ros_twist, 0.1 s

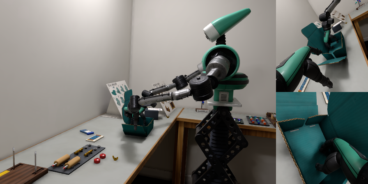R 482 21 824, -23 -18 -96, 83 48 -29, 41, tips 15 18 124, 24 73 125, 6 75 125, -10 40 66, -21 39 60. L 464 280 923, 8 -38 -92, -37 85 -38, 96, tips 15 12 123, 23 -104 125, 6 -106 125, -10 -40 66, -21 -39 60. Base. Camera 128 1681 1292, 22 -97 -14, -97 -23 5

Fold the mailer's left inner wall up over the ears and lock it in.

right_twist: {linear: {x: 0.000, y: 0.000, z: 0.000}, angular: {x: 0.00, y: 0.00, z: 0.00}}
right_gripper: {position: 0.054}
right_thumb: {thumb_x: 0.000, thumb_y: 0.000, thumb_z: 0.000}
right_index: {index_x: 0.000, index_y: 0.000, index_z: 0.000}
right_middle: {middle_x: 0.000, middle_y: 0.000, middle_z: 0.000}
right_ring: {ring_x: 0.000, ring_y: 0.000, ring_z: 0.000}
right_little: {little_x: 0.000, little_y: 0.000, little_z: 0.000}
left_twist: {linear: {x: -0.031, y: 0.050, z: -0.033}, angular: {x: 0.04, y: -0.09, z: 0.13}}
left_gripper: {position: 0.082}
left_thumb: {thumb_x: 0.000, thumb_y: -0.046, thumb_z: 0.002}
left_index: {index_x: 0.000, index_y: 0.035, index_z: -0.002}
left_middle: {middle_x: 0.000, middle_y: 0.041, middle_z: 0.000}
left_ring: {ring_x: 0.000, ring_y: 0.000, ring_z: 0.000}
left_little: {little_x: 0.000, little_y: 0.000, little_z: 0.000}
cmd_vel: {linear: {x: 0.000, y: 0.000}, angular: {z: 0.00}}
